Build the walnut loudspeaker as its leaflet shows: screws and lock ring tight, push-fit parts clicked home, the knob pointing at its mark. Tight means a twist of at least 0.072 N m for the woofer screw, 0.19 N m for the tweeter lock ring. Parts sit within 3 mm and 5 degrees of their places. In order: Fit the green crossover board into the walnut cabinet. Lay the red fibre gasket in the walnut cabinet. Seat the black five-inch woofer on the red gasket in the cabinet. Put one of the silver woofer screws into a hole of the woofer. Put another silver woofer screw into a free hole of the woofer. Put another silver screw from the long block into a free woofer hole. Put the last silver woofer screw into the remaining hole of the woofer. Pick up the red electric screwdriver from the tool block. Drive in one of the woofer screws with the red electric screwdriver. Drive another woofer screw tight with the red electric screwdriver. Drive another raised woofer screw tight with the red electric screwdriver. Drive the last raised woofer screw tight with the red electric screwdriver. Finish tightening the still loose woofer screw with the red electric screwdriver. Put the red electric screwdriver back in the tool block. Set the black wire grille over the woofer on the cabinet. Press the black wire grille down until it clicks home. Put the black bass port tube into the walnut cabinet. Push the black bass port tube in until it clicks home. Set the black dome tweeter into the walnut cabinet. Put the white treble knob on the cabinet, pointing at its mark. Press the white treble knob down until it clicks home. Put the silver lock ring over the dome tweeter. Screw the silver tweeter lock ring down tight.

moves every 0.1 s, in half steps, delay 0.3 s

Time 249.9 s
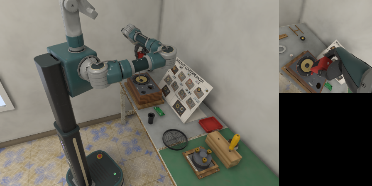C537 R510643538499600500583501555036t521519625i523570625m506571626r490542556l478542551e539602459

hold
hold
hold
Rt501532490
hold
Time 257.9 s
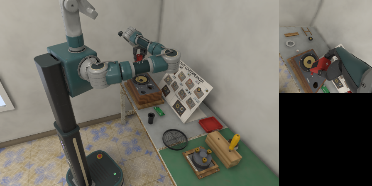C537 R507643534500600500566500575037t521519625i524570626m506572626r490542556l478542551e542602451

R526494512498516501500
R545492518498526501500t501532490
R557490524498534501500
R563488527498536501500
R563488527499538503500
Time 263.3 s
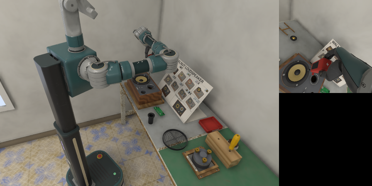C537 R528647542498600499584502554038t519518624i524569625m506573626r490542556l478542551e542604454

Rt505533490i498485496m499486495
hold
R496498499
hold
hold
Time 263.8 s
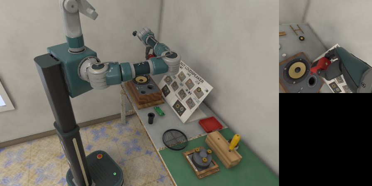C537 R529647543498600498572502569036t526518624i522570625m505570625r490542556l478542551e543605450

R497494499500496500500t503532490
R498490501500492500500
R498484501500494500500
R496476501
R496464499t500532490
R494454500t492531491i500484496m502485495
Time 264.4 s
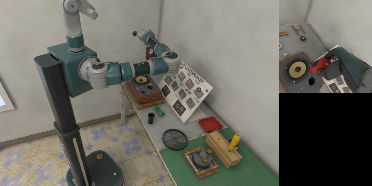C537 R528647543498600498569503572036t527519624i522570625m504570625r490542556l478542551e543605449

R494454500
hold
hold
R501504502
Rt498531490m499483493
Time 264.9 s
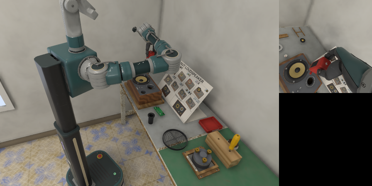C537 R528640542499600499569502572036t524520624i523571626m506571626r490542556l478542551e543602449

hold
hold
Rt499532491
R498494501
R499482498t500532491m500484494
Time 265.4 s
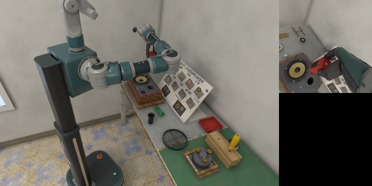C537 R528641543498600498569503572036t523519624i523570626m506571626r490542556l478542551e543602449

R503468490
R517470471500502500500
R533480450500506500500
R550492431500510500500e514496427
R558496420500512500500t499532490m499485494
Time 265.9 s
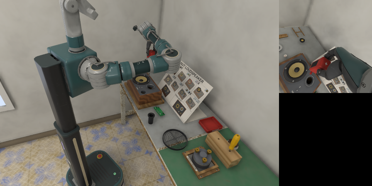C537 R529637542498600498569502572036t526519625i523570626m506570626r490542556l478542551e543601448

R564496411499512498500
R565498409497512499500
R565496409498512501500
R565498409500510500500
R565496409500510500500e488508407
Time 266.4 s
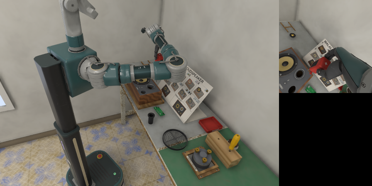C537 R544636522499600499576502566036t527519624i523570626m505570625r490542556l478542551e546601430

R567498408499512498500e483506411
R565496409499512498500e479506418
R565498409499512498500
R565494409500512500500
R567496408500512500500
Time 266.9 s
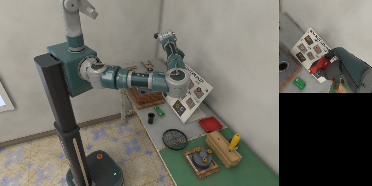C537 R561636499499600498582502558035t528520624i523570626m505570625r490542556l478542551e544604406

R567496408500512500500
R567498408499512498500
R565496409499512498500
R565496409499512498500t499531490m500486495
R565496409500512500500
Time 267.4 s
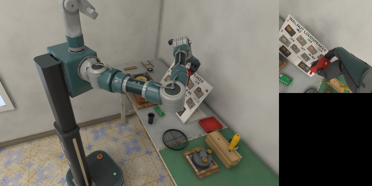C537 R579636476498600498587502549035t528520624i523570626m505570625r490542556l478542551e537607388

R565496409500512500500
R565496409499510498500
R565498409499510498500
R565502409499512498500t495530491i498483495
R566508411499512498500
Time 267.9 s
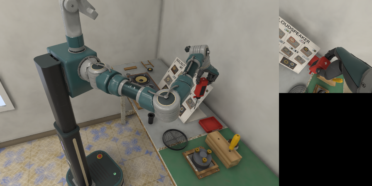C537 R596636452498600498592502540034t530520624i523571626m505569625r490542556l478542551e531609377

R564520411499512498500
R561532415499512498500
R552544424500512500500
R543548436500512500500
R533542450499510498500t494530491i500484495m501488495
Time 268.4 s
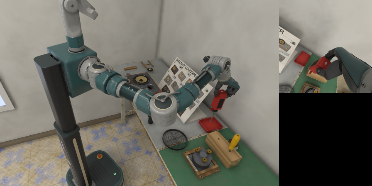C537 R614639429499600498595502530034t530520624i522570626m505569625r490542556l478542551e528609373

R525530463
R510514481499502498500
R500504494
hold
hold
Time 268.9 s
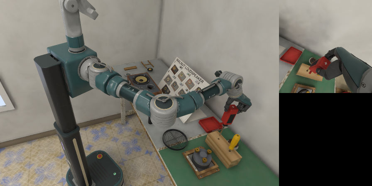C537 R624650415499600498597502523035t530520624i523571625m506569625r490542556l478542551e527610373

Rt493530491
hold
hold
hold
hold
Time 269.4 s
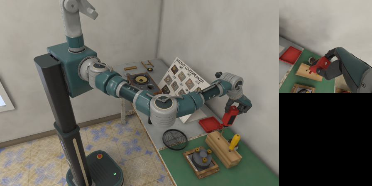C537 R624651415499600498597501523035t529520624i523571625m506569625r490542556l478542551e527611373

hold
hold
R495494504
hold
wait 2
R497508497501486502500
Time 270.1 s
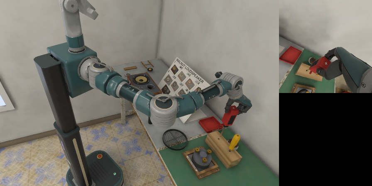C537 R624650415499600498597501523035t528520624i523571625m506570625r490542556l478542551e527611373

R499520496501474502500
R499526496501476502500
R499522498502486499500
R497520499502494499500
R496516499500498500500
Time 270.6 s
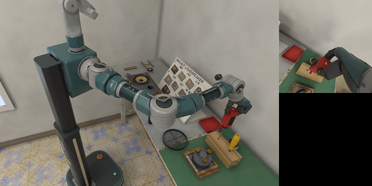C537 R624653415498600498594502534035t528520624i523571625m506570625r490542556l478542551e527611373

R494510500
hold
hold
hold
R496514501
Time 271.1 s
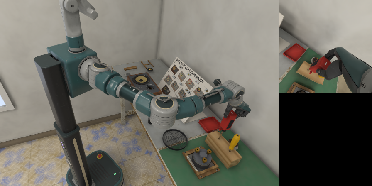C537 R624658415498600498593502538035t528520624i523571625m506570625r490542556l478542551e527611373

R496534501
R496546499
R496542499
R496534499t496530491m499486495
R496522501
R496510501
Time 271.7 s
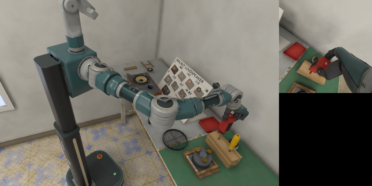C537 R625664415498600498593503538035t528520624i523571625m506570625r490542556l478542551e527612373

hold
hold
hold
hold
R496498499
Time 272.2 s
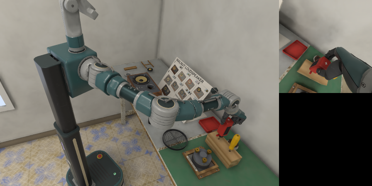C537 R625670415498600498593503538035t528520624i523571625m504570625r490542556l478542551e528613373

R496500499
hold
R496498501
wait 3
Rt497516497i500492498m501493498
Rt500501500i500499500m500499500
Rt500499500i500501500m500501500
R496500499t500499500i500502500m499502500
Rt499499500i500502500m500502500
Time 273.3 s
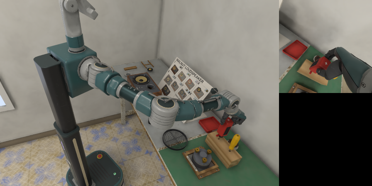C537 R625671415498600498593502538036t528520624i523571625m505570625r490542556l478542551e528613373

Rt499498500i500503500m500503500
Rt494493500i500508500m501509500r500500503l500499501
R496498501t491489500i501513500m501513500r500499504l501498505
Rt490487500i501514500m501515500r500497504l500499504
Rt493491500r500498505l500499503
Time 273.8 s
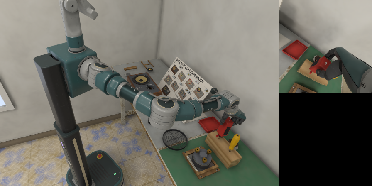C537 R624671414498600498593502538042t528517624i523575626m504573626r490542556l478542551e528613373

Rt495495500m501506500r500500504l500500502
Rr500500504
Rt498500500l501500502
Rr500500502
Rl500500502
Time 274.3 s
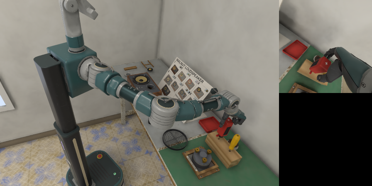C537 R625671415498600498593502538072t516503624i524590626m506590626r490540563l478540556e528613373

Rr500500501
hold
hold
Rl501499501
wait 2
R496482499
R496466499
R496450501
R496444501
R496446501
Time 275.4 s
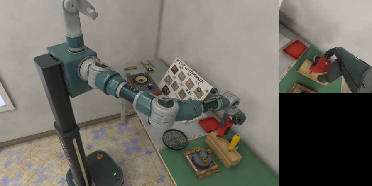C537 R624670415498600498593503538072t515503624i524590626m506590626r490540566l479539560e528613373

R496456501
R496474501
hold
hold
hold
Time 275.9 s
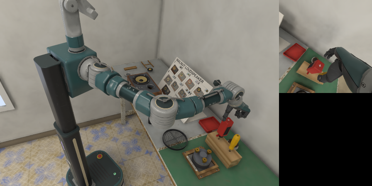C537 R624658415498600498593502538072t515503624i524590626m506590626r490540566l479539560e527612373

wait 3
Rt500499500i500503499
Rt500489499i500513496m500507498r500499505l500500501
Rt499476495i499527491m499521494r498509529l500500515
Rt499467487i498532486m498532488r495543547l496520540
Rt500471484i497526486m498531485r494575538l492562539
Rt499483487i498515490r496575514l488583510
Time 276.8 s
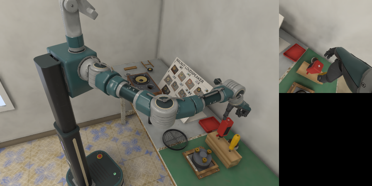C537 R625657415498600498593502538077t515501624i524594624m506592625r490540567l479539560e528611373

Rt501493492i499507494m500510493r501549495l493564488
Rm500504497r503524490l499529483
Ri500501499r503512493l502508492
R484498502500496500500l501504496
R464498506500492500500l500503496
